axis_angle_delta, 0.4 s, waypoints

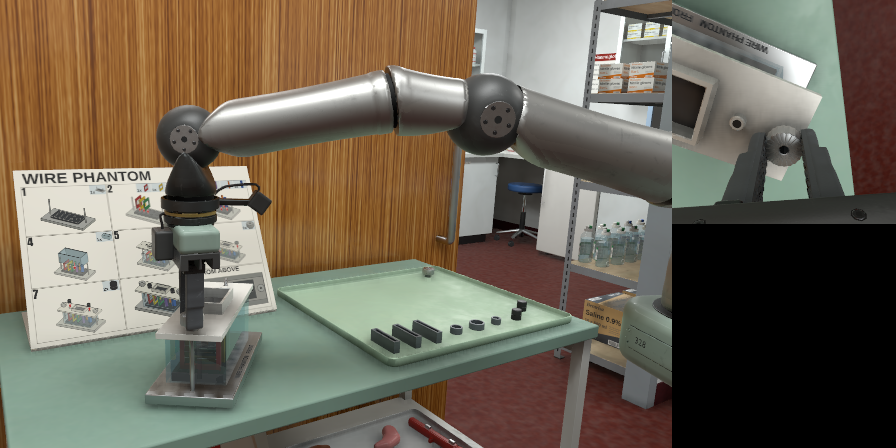R 763 -79 981, 0 0 -100, -23 97 0, 25. Base. Camera 739 643 1242, -21 -96 -19, -98 21 4

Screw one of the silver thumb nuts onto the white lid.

position: 0.0 0.0 0.0; rotation: 0.00 0.00 1.00 35.1; gripper: 4.0
base: 0.0 0.0 0.0
